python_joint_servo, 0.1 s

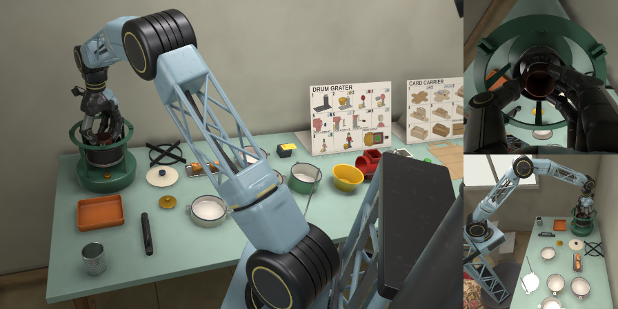R joints 24 47 -9 72 8 61 65, 789 -403 964, 0 0 -100, -16 -99 0, 53, tips 0 -40 176, 30 20 178, 0 36 178, -30 21 178. Torso joints 484. Base. Camera 100 451 1695, 20 -77 -60, -94 -32 10
arm.servo_j([0.423, 0.826, -0.158, 1.255, 0.138, 1.056, 1.130])
arm.gripper.move(0.053)
arm.move_thumb(0.000, -0.040, 0.176)
arm.move_index(0.030, 0.020, 0.178)
arm.move_middle(0.000, 0.036, 0.178)
arm.move_ring(-0.030, 0.021, 0.178)
torso.move(0.484)
base.move(0.000, 0.000, 0.000)

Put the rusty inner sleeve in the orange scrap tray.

arm.servo_j([0.421, 0.811, -0.160, 1.251, 0.137, 1.075, 1.131])
arm.gripper.move(0.038)
arm.move_thumb(0.000, -0.018, 0.170)
arm.move_index(0.030, 0.008, 0.174)
arm.move_middle(0.000, 0.023, 0.175)
arm.move_ring(-0.030, 0.010, 0.174)
